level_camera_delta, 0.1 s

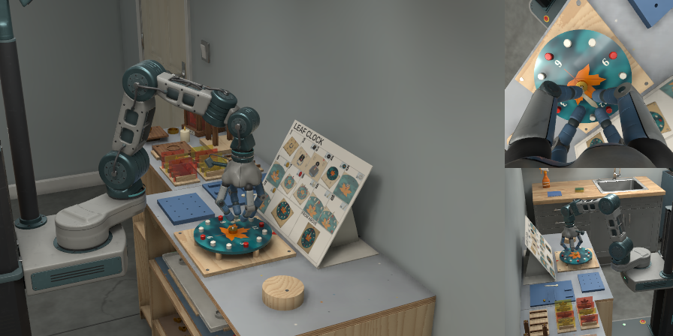R -32 787 1609, -4 100 -2, 91 4 41, 39, tips 0 -29 157, 21 0 155, 0 29 157, -21 0 155. Base. Camera 871, 0 38 93, 100 0 0

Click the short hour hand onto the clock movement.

R500502501500500500485t500505498i500500500m500492498r500500500 B500500500
